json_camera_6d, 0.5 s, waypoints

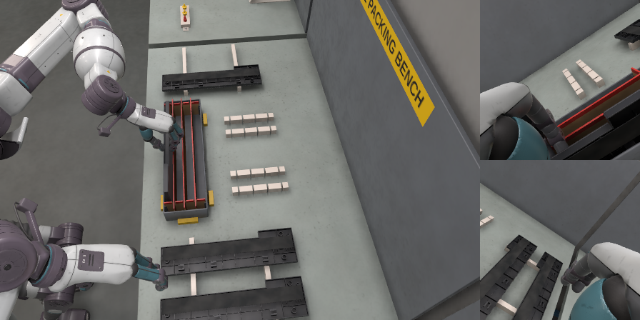R -228 234 747, 0 57 82, 99 -9 6, 119, tips 21 -14 152, 30 130 154, 6 130 155. L -228 -44 1193, 10 58 81, -99 14 3, 7, tips 23 -46 151, 29 -74 154, 6 -74 154. Base. Camera 1048, 0 -57 -82
{"right": {"position": [-0.228, 0.234, 0.747], "rotation": [-0.106, -0.816, 0.568, 0.994, -0.085, 0.063], "gripper": 0.119, "thumb": [0.021, -0.014, 0.152], "index": [0.030, 0.130, 0.154], "middle": [0.006, 0.130, 0.155]}, "left": {"position": [-0.228, -0.044, 1.193], "rotation": [0.094, 0.806, -0.584, -0.990, 0.136, 0.028], "gripper": 0.007, "thumb": [0.023, -0.046, 0.151], "index": [0.029, -0.074, 0.154], "middle": [0.006, -0.074, 0.154]}, "base": [0.000, 0.000, 0.000]}

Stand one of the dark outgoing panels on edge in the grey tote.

{"right": {"position": [-0.228, 0.233, 0.747], "rotation": [-0.106, -0.816, 0.569, 0.994, -0.085, 0.064], "gripper": 0.119, "thumb": [0.021, -0.014, 0.152], "index": [0.030, 0.130, 0.154], "middle": [0.006, 0.130, 0.155]}, "left": {"position": [-0.228, -0.039, 1.199], "rotation": [0.094, 0.806, -0.584, -0.990, 0.136, 0.028], "gripper": 0.000, "thumb": [0.024, -0.063, 0.145], "index": [0.029, -0.061, 0.149], "middle": [0.006, -0.069, 0.151]}, "base": [0.000, 0.000, 0.000]}
